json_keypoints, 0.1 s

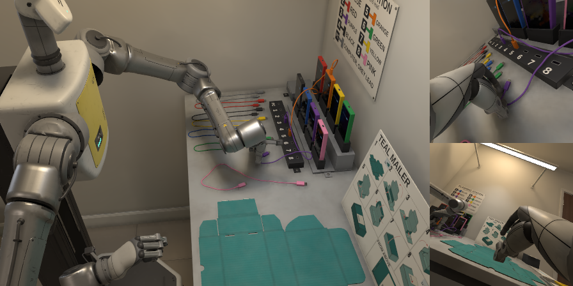R 277 -238 94, 84 31 -44, 47 -2 88, 9, tips 17 33 122, 18 68 124, 7 47 81, -11 44 71. L 606 175 9, 4 0 -100, -20 -98 0, 9, tips 17 -33 123, 18 -69 124, 7 -47 80, -11 -44 71. Base. Camera 398 -912 1025, 3 76 -65, 100 -8 -4
{"right": {"points": [176.3, -275.0, 147.1, 270.3, -237.5, 81.0, 284.0, -238.1, 106.5], "thumb": [16.7, 32.6, 122.0], "index": [18.0, 68.4, 123.8], "middle": [7.2, 47.0, 80.6], "ring": [-10.7, 43.8, 71.5]}, "left": {"points": [601.6, 175.5, 128.8, 603.0, 161.0, 8.8, 608.9, 189.0, 8.9], "thumb": [16.7, -32.9, 122.5], "index": [18.3, -68.6, 123.8], "middle": [6.8, -46.8, 80.2], "ring": [-11.1, -43.7, 71.0]}, "base": [0.0, 0.0, 0.000]}

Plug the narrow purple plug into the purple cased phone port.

{"right": {"points": [176.2, -275.0, 147.0, 270.2, -237.5, 81.0, 283.9, -238.1, 106.5], "thumb": [16.9, 32.7, 122.0], "index": [17.9, 68.3, 123.8], "middle": [7.1, 47.1, 80.7], "ring": [-10.8, 44.0, 71.2]}, "left": {"points": [601.3, 175.2, 147.0, 602.7, 160.6, 27.0, 608.6, 188.9, 27.1], "thumb": [16.7, -33.0, 122.4], "index": [18.0, -68.3, 123.6], "middle": [7.0, -46.5, 79.6], "ring": [-11.1, -43.6, 70.9]}}
